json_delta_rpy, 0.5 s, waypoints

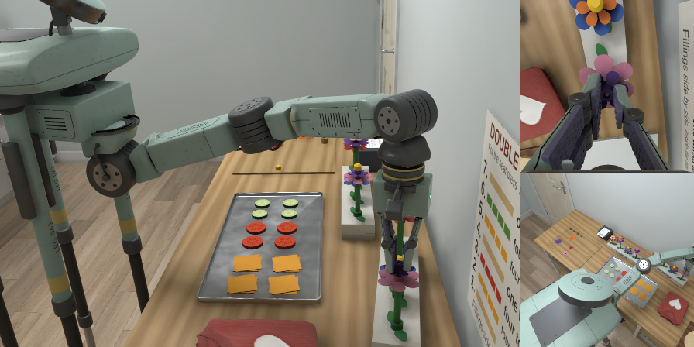R 879 -142 989, 0 0 -100, 100 -2 0, 13. Base. Camera 971 -901 1479, -37 84 -40, 93 37 -7

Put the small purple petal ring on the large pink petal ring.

{"arm": {"position": {"x": 0.0, "y": 0.0, "z": -10.0}, "rotation": {"roll": 0.5, "pitch": 0.0, "yaw": -0.5}, "grip": 0.08}, "base": {"forward": -0.1, "left": 0.2, "turn_left": 0.0}}
